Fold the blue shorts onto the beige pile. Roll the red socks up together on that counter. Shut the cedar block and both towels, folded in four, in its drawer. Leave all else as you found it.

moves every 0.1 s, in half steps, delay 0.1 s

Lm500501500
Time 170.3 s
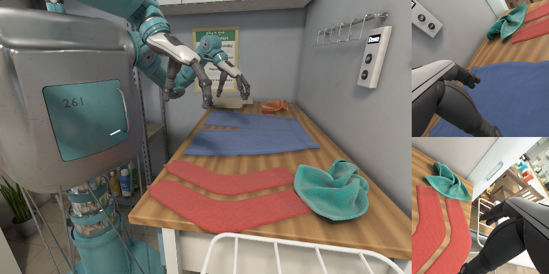C521 R489523369500600500584500445096t515488623i521606624m504606625e440472315 L525537464500600500416500555096t515512623i521394624m504394625e461534511

R499500494500498500500t500506501i500494501m500494500 L499500494500504500500t500494501i500506501m500506500
R498500486500496500500t500511501i500489501m500488500 L494502483500512500500t500489501i500511501m500512500
R497500475500494500500t500511501i500488501m500488500 L489502469500522500500t500489501i500512501m500512500
R496500465500490500500t500512500i500488500m500488500 L487502454500530500500t500487500i500512500m500512500
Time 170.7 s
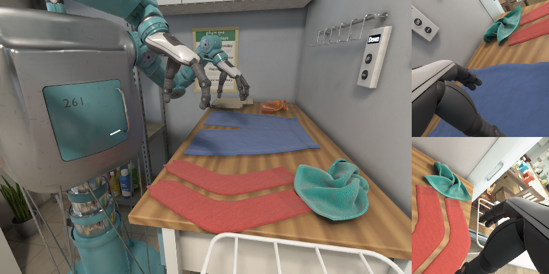C521 R488523366500600500585500447083t515498624i521595626m504596625e438473312 L524538460500600500421500562083t515502624i521405626m504404625e462534511

R495500459500488500500t500504500i500498500m500499500 L486502448500534500500t500495500i500502500m500501500
R495500457500488500500t500517501i500490501m500495500 L484502448500534500500t500483501i500510501m500505500
R495500457500488500500t500503500i500497500m500496500 L484502448500534500500t500497500i500503500m500504500
R495500459500488500500t500510500i500494500m500496500 L484502448498536500500t500490500i500506500m500504500
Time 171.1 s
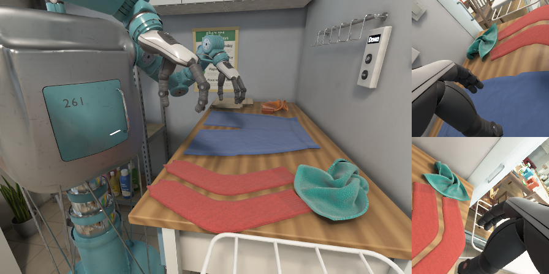C521 R487523357500600500589500455063t515510625i521586626m504590625e432474303 L521538449500600501439500580062t515489625i521414626m504410625e467531511

R495500459500490500500t501521497i500487499m500491499 L484502446498536500500t501479497i500513499m500508499
R495500459500490500500t500502500i500499500m500498500 L484504446500534500500t500498500i500501500m500502500
R495500457500488500500t500492500i500504500 L484502448500534500500t500509500i500496500m500500501
R495500457500488500500 L484502448498536502500m500497501
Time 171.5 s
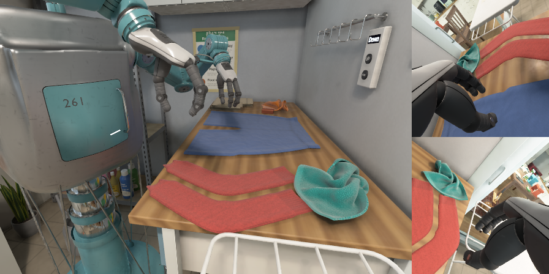C521 R486523349500600500593500463053t515516625i521582626m504585625e425476295 L518539438500600501462499593053t515484625i521418626m504415625e474525511

R495500457500488500500 L484502448498536502500
R495500459500488500500m500501500 L486502448500534500500
R495500459500488500500 L484502446500534500500
R495500459500490500500 L484504446498536500500
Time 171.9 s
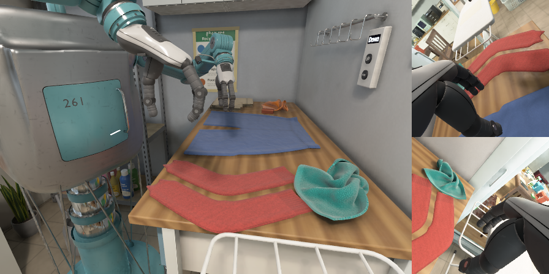C521 R485523340500600500596500471064t515507625i521586626m504587625e417478288 L514539426500600501488499599065t515493625i521413626m504413626e483514510

R495500459500490500500 L484502448498536500500e543378493
R496500461500490500500 L485502454498532500500e538330484
R496500461500490500500 L487502458500528500500e535324458
R494500461500488500500 L487504452500530500500e539372436
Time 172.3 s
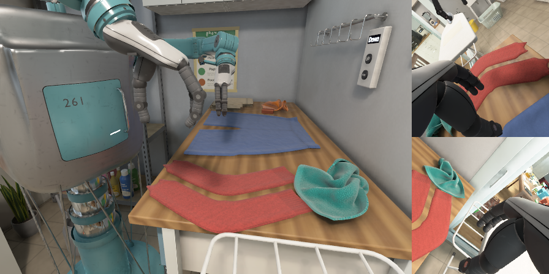C521 R484523330500600500598500480064t515507625i521586626m504587625e409480283 L511540415500600501515499599065t515493625i521413626m504413626e492482506

R495500459500488500500 L486504446498534500500e542422430
R495500459500488500500 L486502444498536502500
R495500459500488500500 L484502446498536502500
R495500457500490500500 L482504448498536500500
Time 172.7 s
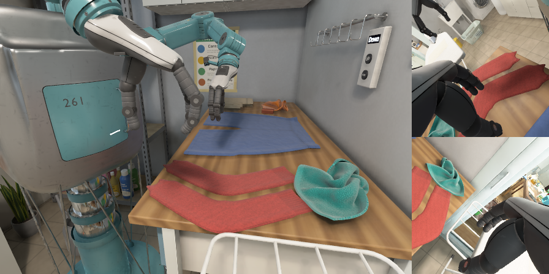C521 R483523322500600500599500488064t515507625i521586626m504587625e402482279 L508541405500600501537499593065t515493625i521413626m504413626e501469490

R496500461500490500500 L485504452498532500500
R497500470500492500500 L488502460500526500500
R498500480500494500500 L493500475500516500500
L497500488498508500500
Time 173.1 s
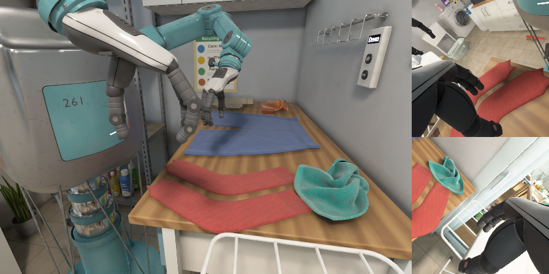C521 R482523316500600500600500494064t515507625i521586626m504587625e397484277 L506541396500600501554499584065t515493625i521413626m504413626e507468480

L498500498
L500500502500500500500
R500500500
L500500500 B500500501
B500500507
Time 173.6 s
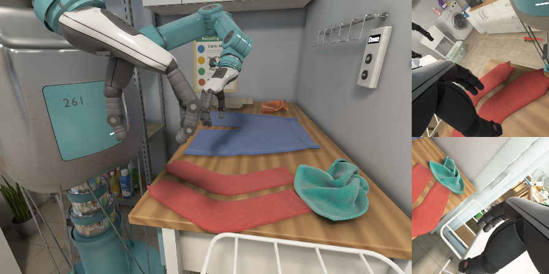C521 R482523315500600500600500494064t515507625i521586626m504587625e397484277 L505541396500600500555500583065t515493625i521413626m504413626e507468479

B500500517
B500500528
B500500537
B500500546
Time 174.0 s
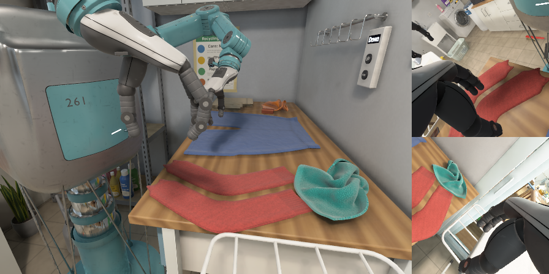C521 R488523321500600500600500501064t515507625i521586626m504587625e407484278 L506541403500600500550500587065t515493625i521413626m504413626e501468488

B500500554
B500500560
B500500566
B500500571
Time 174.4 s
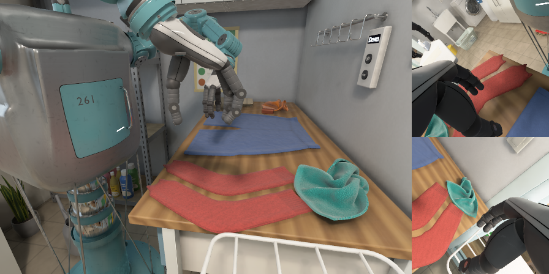C521 R502523339500600500598500518064t515507625i521586626m504587625e431484283 L505541423500600500534500594065t515493625i521413626m504413626e484468506

B500500574
B500500576
B500500577
B500500577
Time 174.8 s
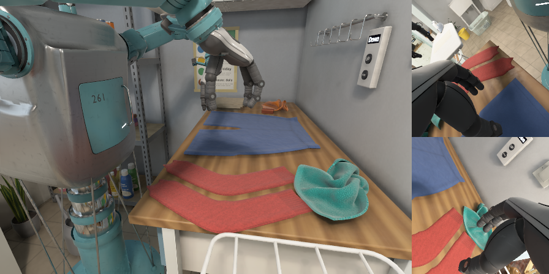C521 R516523366500600500591500540064t515507625i521586626m504587625e460484295 L499541448500600500511500599065t515493625i521413626m504413626e459468525

B500500575
B500500572
B500500568
B500500562
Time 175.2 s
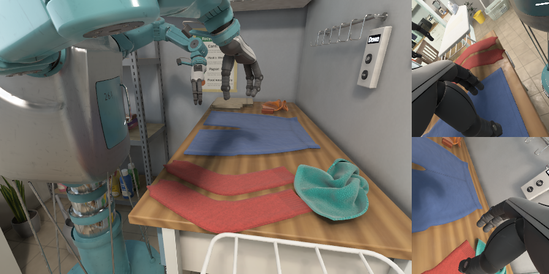C521 R523523399500600500578500562064t515507625i521586626m504587625e484484313 L486541474500600500485500599065t515493625i521413626m504413626e431468537

B500500555
B500500548
B500500539
B500500530
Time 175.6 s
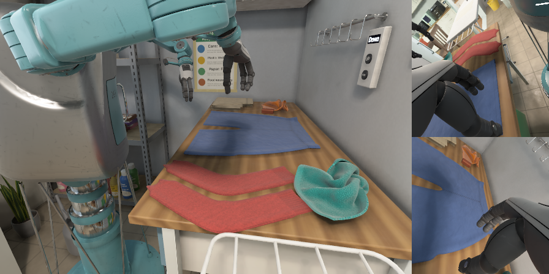C521 R523523417500600500569500573064t515507625i521586626m504587625e498484328 L476541486500600500471500596065t515493625i521413626m504413626e411468541

B500500521
B500500511
B503503503
B512510499
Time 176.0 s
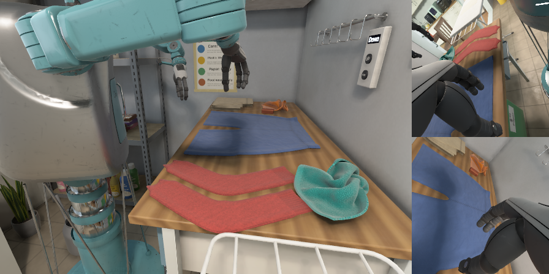C521 R522523424500600500564500576064t515507625i521586626m504587625e502484333 L471541490500600500466500594065t515493625i521413626m504413626e406468542

B523520499
B532530500
B538535500
B539535499
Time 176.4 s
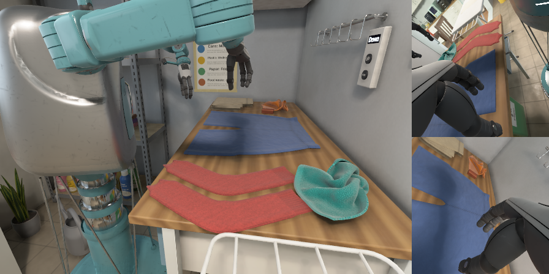C521 R529523437500600500565500576064t515507625i521586626m504587625e510484348 L479541503500600500466500594065t515493625i521413626m504413626e414468557

B535531499
B527524500
B515514500
hold
